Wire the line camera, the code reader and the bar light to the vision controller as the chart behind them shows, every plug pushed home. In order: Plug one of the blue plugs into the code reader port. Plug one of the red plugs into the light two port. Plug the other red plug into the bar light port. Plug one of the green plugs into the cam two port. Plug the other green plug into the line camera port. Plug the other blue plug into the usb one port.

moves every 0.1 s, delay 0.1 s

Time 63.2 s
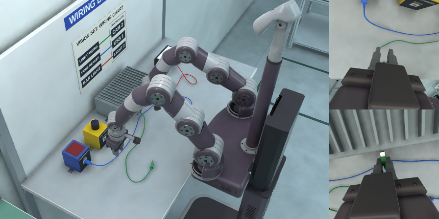C545 R474863606472595515549501587014e531752588 L459843524496599514549489587023e504732504

R500500499
R499500499500499500500
hold
R500499500
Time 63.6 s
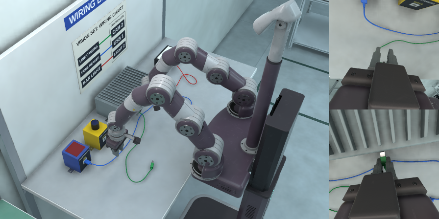C545 R474864606472595515549500587014e531753588 L459843524496599514549489587023e504732504

R499499501
R498499501
R497499502
R497499502
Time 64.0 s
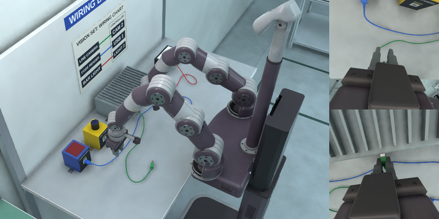C545 R473864606472595515549500587014e530753588 L459843524496599514549489587023e505732504

R497499503
R496499503
hold
hold
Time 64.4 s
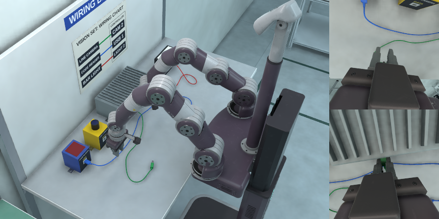C545 R472863607472595515549500587014e530754588 L459843524496599514549489587023e504733504

hold
R496499503
R493499505
R491499505
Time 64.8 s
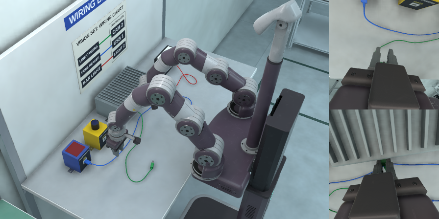C545 R471863607473595515549500587014e530754588 L459843523496599514549489587023e504733504

R490500506
hold
hold
hold
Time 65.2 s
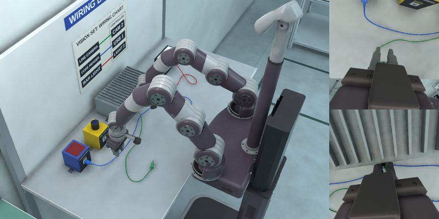C545 R470863607473595515549500587014e529756589 L460843523496599514549489587023e504733504

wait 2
R497500502
R500500501
R502499500
R503499499
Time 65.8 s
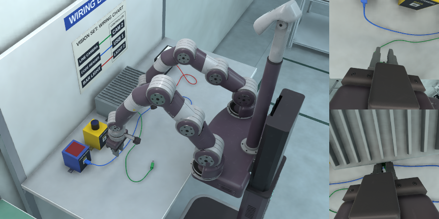C545 R470863607472595515549500587014e529755589 L459843524496599514549489587023e504733504

hold
R503499499
hold
hold
R503499499500500500511 L500499485500500500515
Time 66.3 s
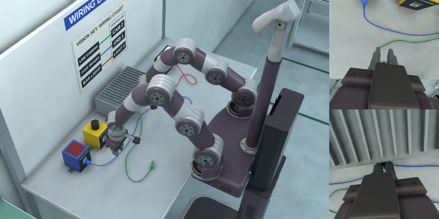C545 R470864607472595515549501587014e530754589 L459843524496599514549489587023e504732504

R504497498500501499510 L498499470
R509484492500503499500 L496499459
R514472483499506499500 L495500455
R518478467497515496500 L496500461
